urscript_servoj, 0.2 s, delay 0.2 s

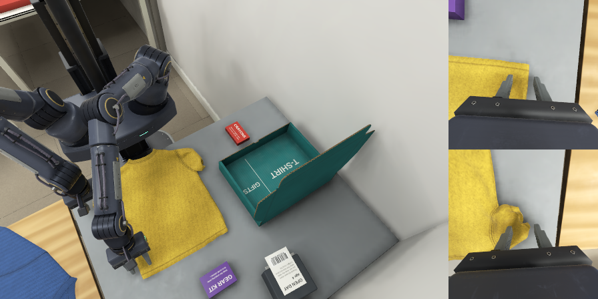R joints -1 28 0 126 -40 33 36, 358 -204 38, 0 0 -100, 0 -100 0, 46. L joints -49 87 -44 45 21 51 27, 628 -153 31, 35 -1 -94, -4 -100 0, 44. Torso joints 444. Base. Camera 887 -8 985, -43 27 -86, 53 85 0
servoj([-0.0117, 0.4949, 0.0059, 2.1948, -0.6964, 0.5731, 0.6329]) # right
rq_move(148) # right
servoj([-0.8554, 1.5098, -0.7717, 0.7824, 0.3719, 0.8835, 0.4656]) # left
rq_move(153) # left
set_torso([0.444])
set_base([0.000, 0.000, 0.0000])

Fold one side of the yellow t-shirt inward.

servoj([-0.0180, 0.5422, -0.0222, 2.1934, -0.7292, 0.5250, 0.6596]) # right
servoj([-0.8488, 1.5254, -0.7673, 0.7791, 0.3723, 0.8698, 0.4686]) # left
set_base([0.000, 0.000, -0.0001])
